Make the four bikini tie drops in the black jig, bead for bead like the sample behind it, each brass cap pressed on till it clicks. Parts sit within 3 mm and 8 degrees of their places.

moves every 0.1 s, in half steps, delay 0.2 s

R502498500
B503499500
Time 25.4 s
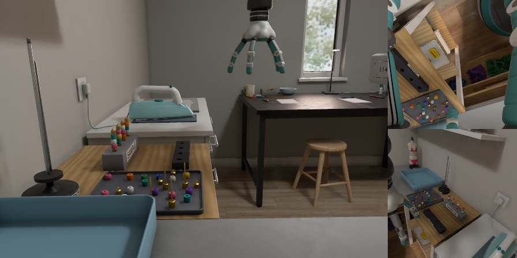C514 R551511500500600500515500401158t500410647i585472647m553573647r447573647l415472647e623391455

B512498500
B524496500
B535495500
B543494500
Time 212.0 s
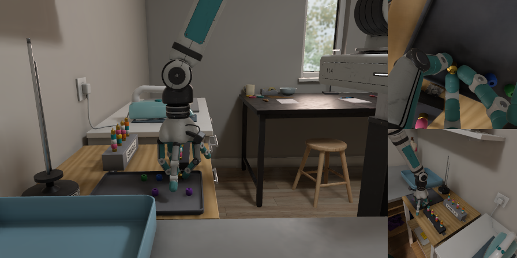C514 R489573428500600500407500538012t500486647i612464630m508512646r492511646l387464629e543424433

Ri494502505l506502505
Ri494502505l506502505
Ri494502505l506502505
R502498502i494502505m497497498l506502504
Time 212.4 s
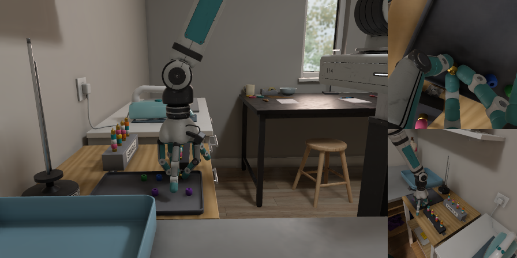C514 R489573428500600500407500537009t500488646i608465633m508510646r492510646l391465632e543424432

R500488508500498500500i494502504l506502505
R501472516500494500500i497501502m498497499r502497498l506502504
R499444538500482500500i498500501l505501503
R498418563500470500500i497501502l504501502
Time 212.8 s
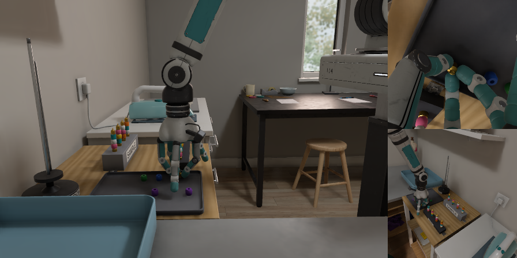C514 R489572429500600500407500537009t500488646i602467638m507510646r492510646l397467637e543423433

R496410583500464500500
R495416589500460500500
R496440573500466500500
R497466548502478500500
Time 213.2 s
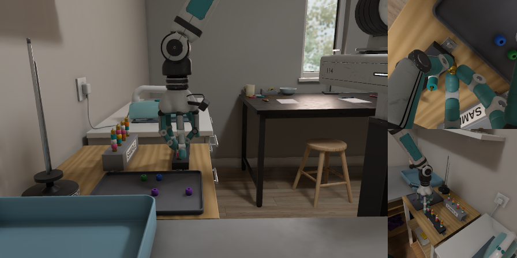C514 R488557441500600500402500518009t500488646i599468640m508510646r492510646l402468640e551414440

R500488522502490498500
R501496506
hold
hold
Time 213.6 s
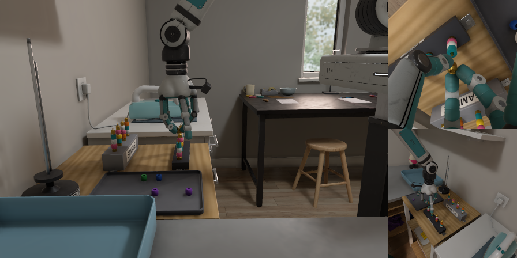C514 R487549452500600500400500500009t500488646i598468641m508510646r492510646l403468640e555410445

R502508500
R502518500
R502520500t500504498m497498498r502498499
R502518500
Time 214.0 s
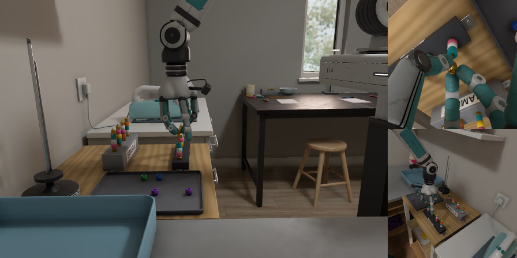C514 R487550452500600500400500500009t500488646i598468641m508510646r492510646l403468640e554410445

R502514500
R502512500t500503499m498498499r502498499
R502510500t500501500m500499500r501499500
R502506500t500499500m501500500r500500499
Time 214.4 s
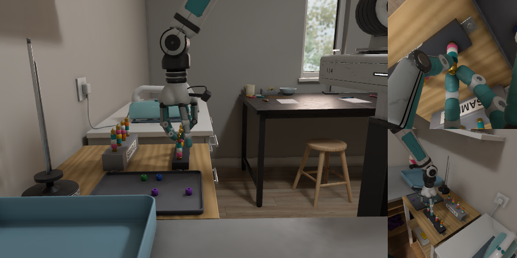C514 R487554452500600500400500500009t500488646i598468641m507510646r492510646l403468640e552413445

R502502502r500500499
Rt500499499m500501499r499501499
Rt500499500m501501500
R502498500t500497500m502503500r498503500
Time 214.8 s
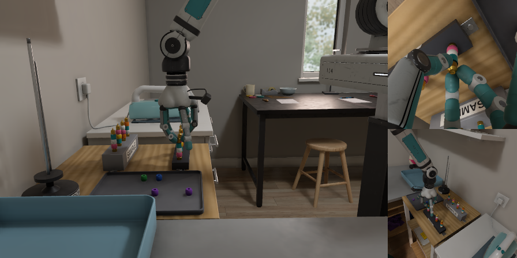C514 R487555452500600500400500500011t500487647i598468641m508511646r492511646l403468640e551414445

Rt500497500i501500499l499500499
Rt500497500i508497495r499502501l492497495
Rt500499500i511496492l491497494
R502494500i510496492l491497493
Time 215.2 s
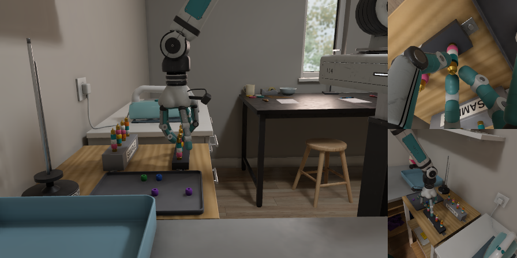C514 R487555452500600500400500500016t500484646i598468641m509513646r490513646l403468640e551414445

R504492501i504499496l492497493
R504490501i507498494
R502492500i506498495l496499497
hold
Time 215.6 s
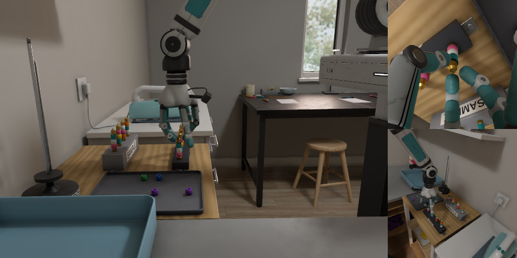C514 R487555452500600500400500500018t500483647i607465635m510514646r490514647l391464632e552413445

Rl498500499
Rt500502500m499499500r501498500
Rt500505500m497496500r503496500
Rr503496500
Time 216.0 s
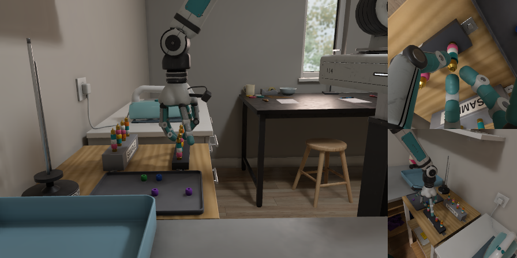C514 R487554452500600500400500500018t500483646i612463630m510514646r490514647l387463629e552413445

Rt500505500m497496500r503495500
Rt500505500m497496500r503495500
Rt500505500m497496500r504495499
Rt500500499m496495500r501499499
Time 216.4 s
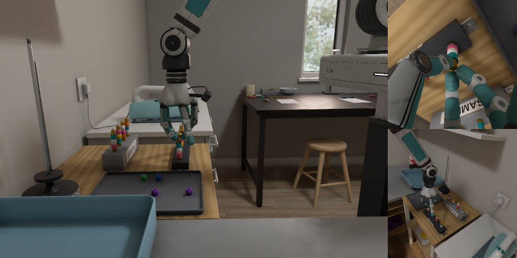C514 R487554452500600500400500500008t500489647i613463629m507510647r493509647l387463629e552413445

R502498500t500507496m496495496r505494496
R502500500i498501502l502500502
R504506501i497501503
R504512501t500503499l503501503
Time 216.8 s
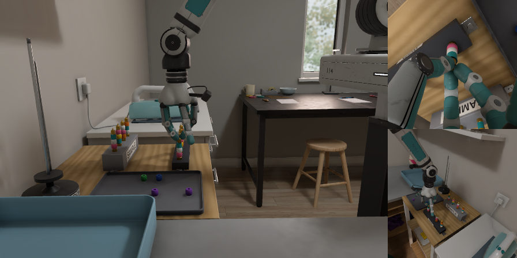C514 R487554452500600500400500500001t500492646i613463629m506506647r493506647l387463629e552413445

R506518501
R506524501
R508524502t500502499
R508522500
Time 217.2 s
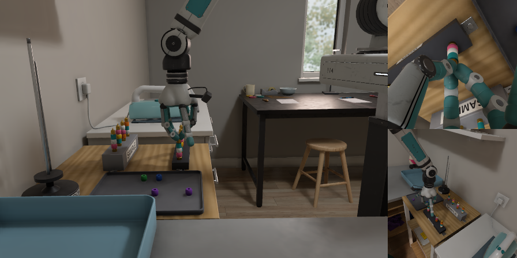C514 R487554452500600500400500500000t500495645i610464632m506506645r494506646l390464632e552413445

hold
hold
R504508501
R502494500m497498499r504497498
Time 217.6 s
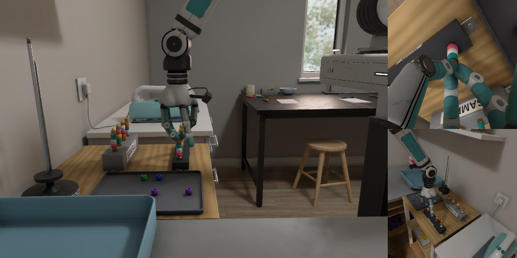C514 R487554452499600500400499500000t500495644i610464632m506506645r493506646l390464632e552413445

R500486502t500501499m499499499r501499499
R500482502t500499500m500501500r500501500
Rt500494501i502500499m502505501r498504500l498499499
R502494500t500490502i502499498m504508501r497507500l498499498
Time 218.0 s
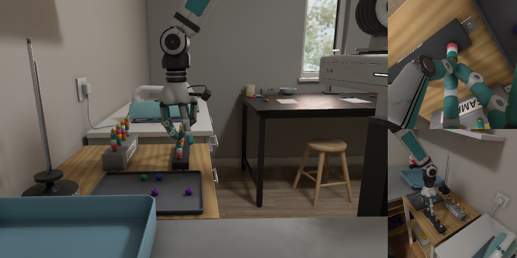C514 R487553452500600500400500500000t500495645i610464632m507506646r493506647l390464632e552413445

Rt500490502i502499498r497507500l498499498
Rt500493501i502499498l498499498
R502498500t500499500i502499498m499500500r500501500
R507492505t500498500m501502500r499502500l498500498
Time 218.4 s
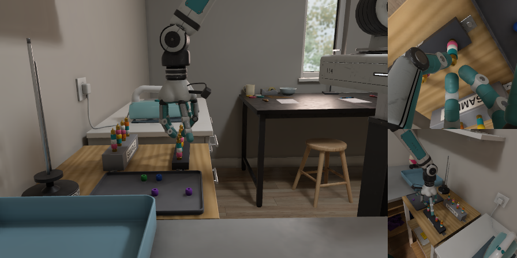C514 R487552452500600500400500500016t500484647i611464631m510513646r490512647l389464631e553412445

R514480513t500495500m503505500r497505500
R528460526t500491500i501500499m505508500r495508500
R543440539t500491500m505508500r494508500l497499497
R552430549i501500499
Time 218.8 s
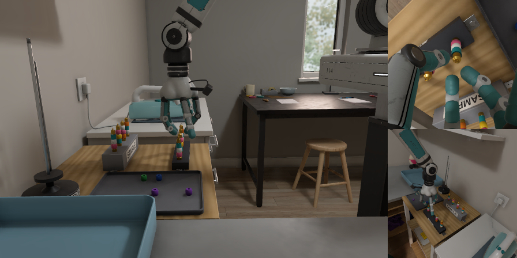C514 R489549454500600500400500500024t500480647i612463630m512516646r488516646l389464631e555410445

R553430551t500497500
R543448541r499501500
R530470526l498499498
R516486513
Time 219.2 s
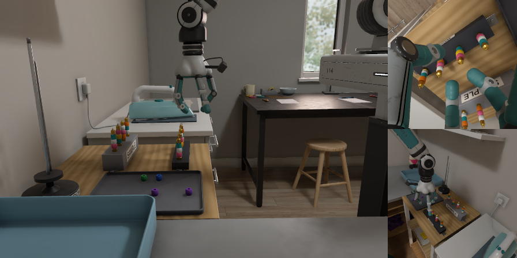C514 R499534464500600500400500500039t500472647i611464631m516522646r484522646l388464630e568400448

hold
Rl500500499
hold
hold
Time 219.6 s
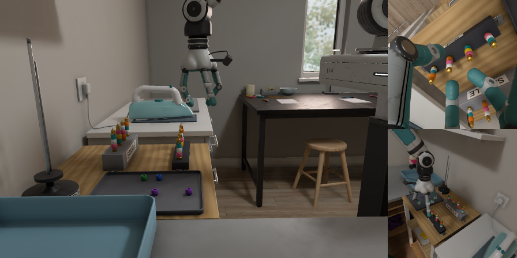C514 R502532467500600500400500500040t500472647i611464631m516523646r483522646l387463629e572398449

hold
Rl498499498
Rl498499498
hold
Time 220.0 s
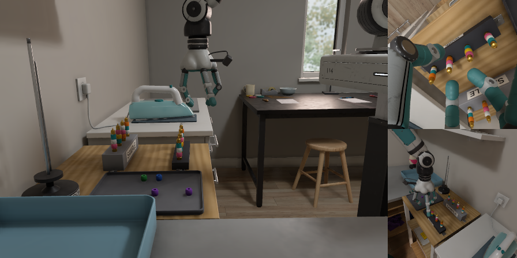C514 R502532467500600500400500500040t500472647i611464631m516523646r483522646l391465633e572398449

Rl496499496
hold
hold
Rl498499498
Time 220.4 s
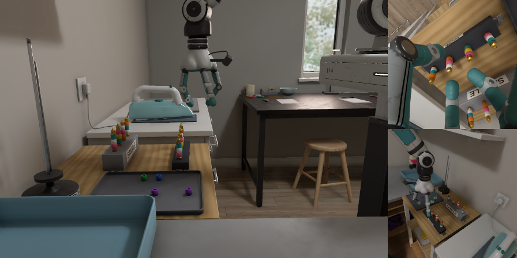C514 R502532467500600500400500500040t500472647i611464631m516523646r483522646l391464633e572398449

hold
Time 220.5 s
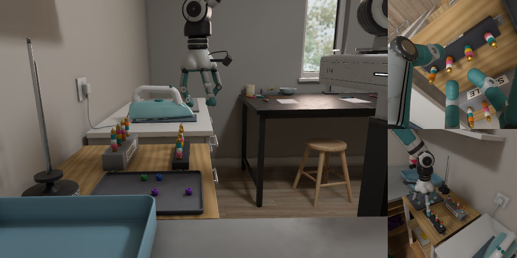C514 R502532467500600500400500500040t500472647i611464631m516523646r483522646l391465633e572398449

hold
Rl496499496
hold
hold
Rl498499498
hold
hold
Rl496499496
done
